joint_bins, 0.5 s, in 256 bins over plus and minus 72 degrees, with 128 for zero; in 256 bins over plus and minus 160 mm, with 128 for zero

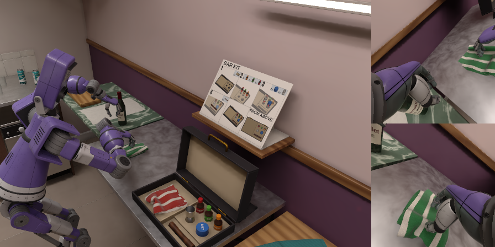R joints 77 21 -66 121 17 -104 72, 468 2 49, 6 0 -100, 100 0 6, 43, tips 15 19 124, 21 76 125, 4 78 125, -13 77 121. L joints 137 70 -109 115 81 -52 24, 514 241 150, 0 0 -100, -91 42 0, 24, tips 15 -27 124, 21 -66 125, 4 -66 125, -13 -67 122. Torso joints 411. Base. Camera -170 -1491 1077, 51 71 -48, 81 -59 0

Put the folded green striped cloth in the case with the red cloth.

132 128 131 124 133 129 125 142 128 128 128 128 128 128 128 128 128 128 128 128 128 128 128 128 128 128 128 66 128 128 128 128 128 128 128 128 128 128 128 128 128 128 128 128
